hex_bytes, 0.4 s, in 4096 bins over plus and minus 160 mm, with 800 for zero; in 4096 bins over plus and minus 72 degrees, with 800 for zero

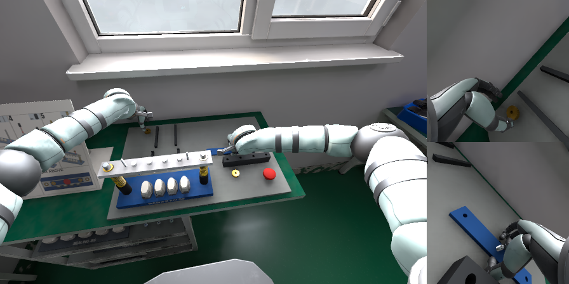R 83 542 423, 0 100 0, -11 0 99, 25, tips 13 13 90, 13 66 91, 5 37 63. L -278 490 519, 0 100 0, 13 0 -99, 44, tips 13 -11 105, 20 -67 105, 5 -67 105. Base. Head -9 41. Camera 551, 2 76 66, 100 -2 0

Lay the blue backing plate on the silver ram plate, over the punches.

80280180580A7F5803B487FD7CC8008017F47F7800800800800800800800800800767800800800800800800800800800800800800800800
